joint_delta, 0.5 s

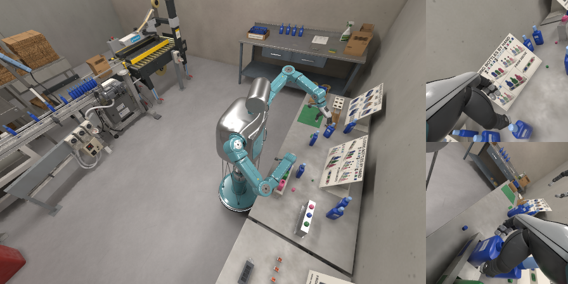R joints 56 20 -76 106 55 -60 -11, 368 55 117, 14 0 -99, 5 100 1, 69, tips 15 5 124, 22 88 125, 4 89 126. L joints -18 109 17 112 95 -43 17, 454 382 308, 0 0 -100, -97 26 0, 48, tips 15 -15 124, 21 -78 125, 4 -78 125. Torso joints 438. Base. Camera 333 -827 1308, -38 51 -77, 85 53 -7

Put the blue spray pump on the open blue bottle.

R548511548560534432570501t500500500i500500500m500500500 L500500500500500500501501t500500500i500500500 B500500500
